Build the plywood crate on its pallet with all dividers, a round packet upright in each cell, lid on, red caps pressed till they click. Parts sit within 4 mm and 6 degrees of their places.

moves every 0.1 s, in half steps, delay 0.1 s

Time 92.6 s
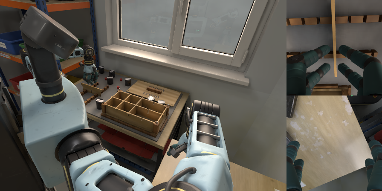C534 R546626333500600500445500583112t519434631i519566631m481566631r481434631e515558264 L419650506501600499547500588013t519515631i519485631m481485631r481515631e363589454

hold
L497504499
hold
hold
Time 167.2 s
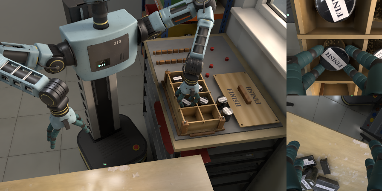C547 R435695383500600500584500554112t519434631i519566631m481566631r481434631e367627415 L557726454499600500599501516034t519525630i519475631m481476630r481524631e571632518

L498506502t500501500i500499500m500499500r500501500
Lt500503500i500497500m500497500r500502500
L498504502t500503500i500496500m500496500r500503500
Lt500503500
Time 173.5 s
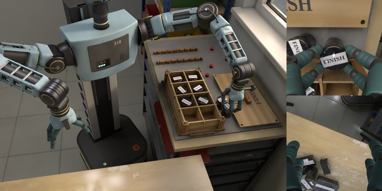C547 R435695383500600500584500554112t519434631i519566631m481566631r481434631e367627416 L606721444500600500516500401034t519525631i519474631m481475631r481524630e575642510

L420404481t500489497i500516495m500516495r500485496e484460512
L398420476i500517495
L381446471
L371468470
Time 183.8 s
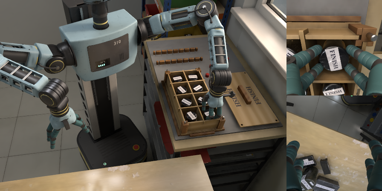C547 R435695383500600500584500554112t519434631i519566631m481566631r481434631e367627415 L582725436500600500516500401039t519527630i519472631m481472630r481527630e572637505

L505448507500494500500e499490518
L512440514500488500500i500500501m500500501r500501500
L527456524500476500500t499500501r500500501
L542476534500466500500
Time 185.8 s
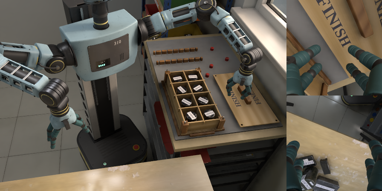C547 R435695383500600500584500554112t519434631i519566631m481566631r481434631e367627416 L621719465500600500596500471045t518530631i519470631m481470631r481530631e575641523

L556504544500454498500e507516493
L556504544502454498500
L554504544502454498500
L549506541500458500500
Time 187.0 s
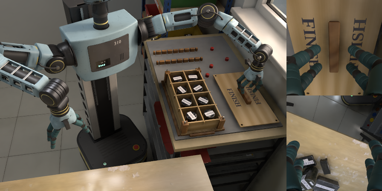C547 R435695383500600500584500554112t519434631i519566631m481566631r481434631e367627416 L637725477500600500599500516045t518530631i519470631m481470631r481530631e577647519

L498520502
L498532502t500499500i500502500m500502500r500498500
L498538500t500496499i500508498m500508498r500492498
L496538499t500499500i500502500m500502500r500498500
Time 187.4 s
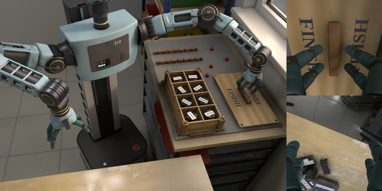C547 R435695383500600500584500554112t519434631i519566631m481566631r481434631e367627416 L638729478500600500599500516037t518527631i519473631m481473631r481527631e577648519

L498532500t500495499i500508498m500508498r500493498
L498520502t500500501i500498500m500499500r500502500
Lm500498500
Lr500503501
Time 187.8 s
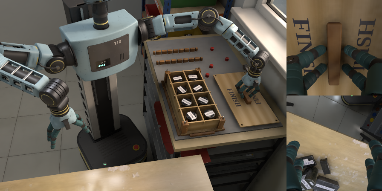C547 R435695383500600500584500554112t519434631i519566631m481566631r481434631e367627416 L637734477500600500599500516030t518524631i519478630m481478630r481522630e578651517

Lt500501500
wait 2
L498500502t500494499i500504500m500504500r500495500
Lt500495500
L498502502t500495500r500495500
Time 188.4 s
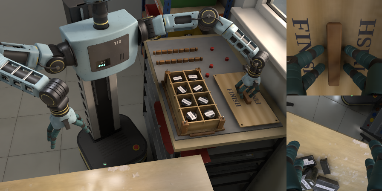C547 R435695383500600500584500554112t519434631i519566631m481566631r481434631e367627416 L637734477500600500599500516028t518521631i519477631m481477631r481522631e578651517

Lt500496500i500504500m500504500r500495500
L498502500t500495500i500504500m500504500r500495500
Lt500495500m500504500r500495500
Lt500495500i500504500m500504500r500495500
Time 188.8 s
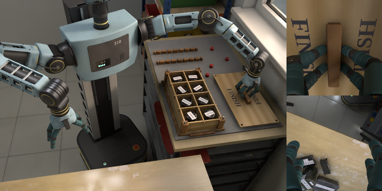C547 R435695383500600500584500554112t519434631i519566631m481566631r481434631e367627416 L638735477500600500599500516021t518517631i519481631m481481631r481518631e578651517

Lt500495498i500507498m500507498r500493497
L498496502t500484493i500524489m500525489r500476488
L498494502t500475485i500538476m500538476r500463475
L498480502t500472483i500542471m500542471r500460471
L496462501i500541472
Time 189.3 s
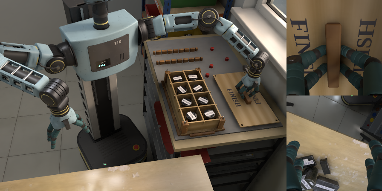C547 R435695383500600500584500554112t519434631i519566631m481566631r481434631e367627416 L638735477500600500599500516015t518514630i519483630m481483630r481514630e578651517

L496438501t500474485r500461472
L492420501
L476408497
L452404493
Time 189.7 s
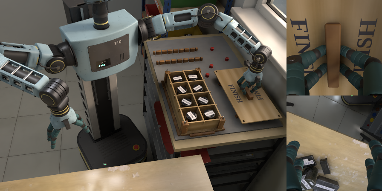C547 R435695383500600500584500554112t519434631i519566631m481566631r481434631e367627416 L637725477500600500599500516015t518514630i519483630m481483630r481514630e577647519

L425408489e479456562
L399416486
L381434483
L369454482
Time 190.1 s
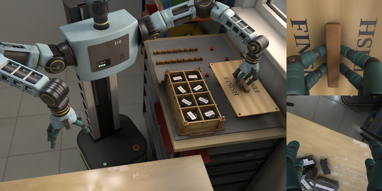C547 R435695383500600500584500554112t519434631i519566631m481566631r481434631e367627416 L625711475501600500599499516015t518514630i519483630m481483630r481514630e574640529

L362474478
L358486478
L358494478
L357496480
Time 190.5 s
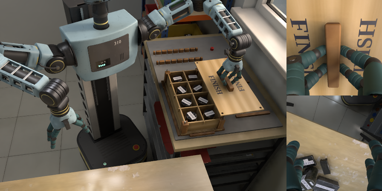C547 R435695383500600500584500554112t519434631i519566631m481566631r481434631e367627416 L603707472502600500599499516015t518514630i519483630m481483630r481514630e569636539

L357498480
L359498480
L367498481
L381500485
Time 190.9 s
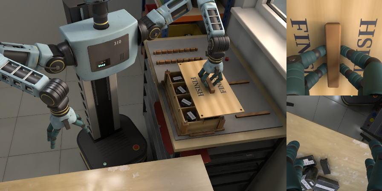C547 R435695383500600500584500554112t519434631i519566631m481566631r481434631e367627416 L578707468502600500599498516015t518514630i519483630m481483630r481514630e566631541

L411508489
L442518494
L470518498
hold
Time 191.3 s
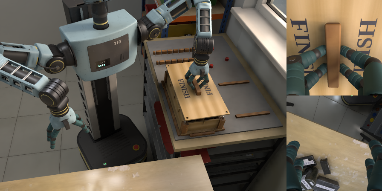C547 R435695383500600500584500554112t519434631i519566631m481566631r481434631e367627415 L567709466501600500599499516015t518514630i519483630m481483630r481514630e565629539

hold
hold
hold
L500502502500500502500
L500508502
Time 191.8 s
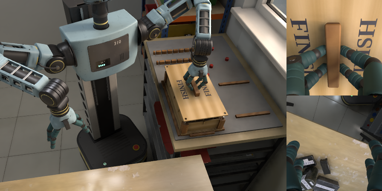C547 R435695383500600500584500554112t519434631i519566631m481566631r481434631e367627416 L566710466501600500599499516015t518514630i519483630m481483630r481514630e566629539

L502512502497502504500
L502514502497502504500
L500514502
L498512502
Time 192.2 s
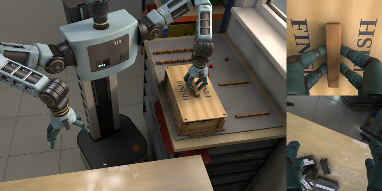C547 R435695383500600500584500554112t519434631i519566631m481566631r481434631e367627415 L566712466498600499599502515015t518514630i519483630m481483630r481514630e566631539

L498510502
L498510502
L500512502t500475486i500541471m500542470r500461473
L500516502
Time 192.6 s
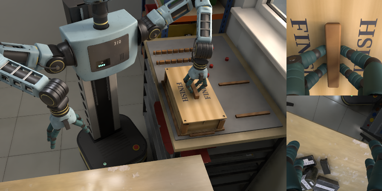C547 R435695383500600500584500554112t519434631i519566631m481566631r481434631e367627416 L566714466498600499599502515015t518514630i519483630m481483630r481514630e567631538

L498516502
L498514502
L498508502
hold
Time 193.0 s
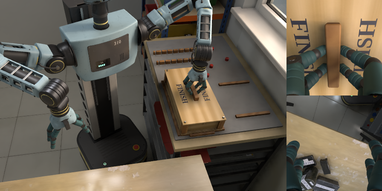C547 R435695383500600500584500554112t519434631i519566631m481566631r481434631e367627416 L566717466498600499599502515015t518514630i519483630m481483630r481514630e568632537

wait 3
Lt500480491i500533481m500534480r500469482
L498496502t500493497i500513495m500513495r500488495
L498482502t500501500i500499500m500499500r500501500
L499464504t500503500i500497500m500497500r500503500
L504446513t500504500i500495500m500495500r500504500e491504535
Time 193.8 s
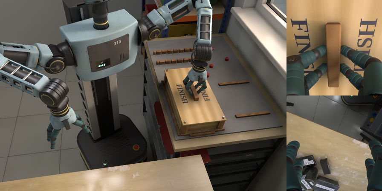C547 R435695383500600500584500554112t519434631i519566631m481566631r481434631e367627415 L566717466498600499599502515019t518516630i519481630m481481631r481516630e568632537

L510440528498500500500t500508500i500493500m500493500r500508500e485510552
L524460558496500499500m500495500e473518577
L536486588492500499500t500505501i500497501e447500591
L545506611490500499500
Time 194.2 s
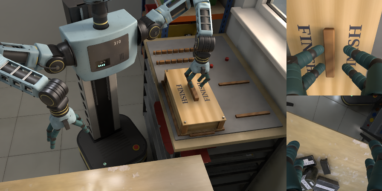C547 R435695383500600500584500554112t519434631i519566631m481566631r481434631e367627415 L569708472498600497599502515033t518523630i519475631m481475631r481523631e565633545

L549514624490500497500
L550516630490498497500t500501500
L554516633490498497500
L554516633490498497500
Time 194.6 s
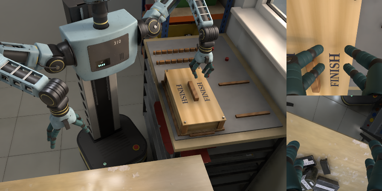C547 R435695383500600500584500554112t519434631i519566631m481566631r481434631e367627415 L577711491499600491599502515034t518525631i519474631m481475631r481525631e551629560

L556516635492500497500
L556516635492500497500
L556516635492500497500
L554518635492498497500
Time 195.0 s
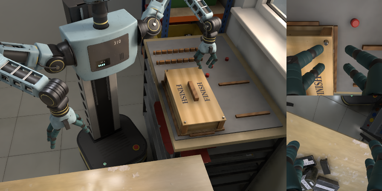C547 R435695383500600500584500554112t519434631i519566631m481566631r481434631e367627415 L587713512500599484599502515035t518525631i519474631m481475631r481525631e538628569

L554518633491498495500e465530531
L554518635491498495500e473536531
L554518635493500495500e484542528
L554518635492500497500
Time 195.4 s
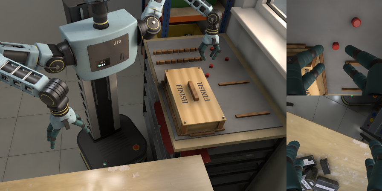C547 R435695383500600500584500554112t519434631i519566631m481566631r481434631e367627415 L596716534502598478599501516035t518525631i519474631m481475631r481525631e531632575

L556518633492500497500
L556518633492498497500
L556518633492498497500
L554518633492498497500
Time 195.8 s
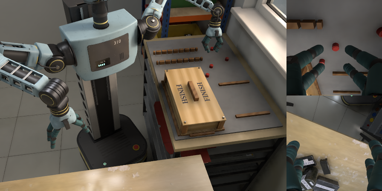C547 R435695383500600500584500554112t519434631i519566631m481566631r481434631e367627415 L606719555503596472599501516035t518525631i519474631m481475631r481525631e532640578

L552518631493500495500
L546524616493500495500
L539532594
L526544562498498498500
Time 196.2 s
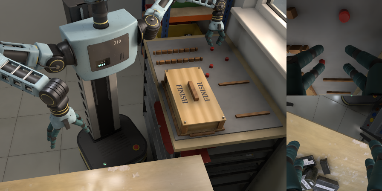C547 R435695383500600500584500554112t519434631i519566631m481566631r481434631e367627415 L615724577505594466599501516035t518525631i519474631m481475631r481525631e541652578

L513550534
L504538517
L499520506502500498500
hold
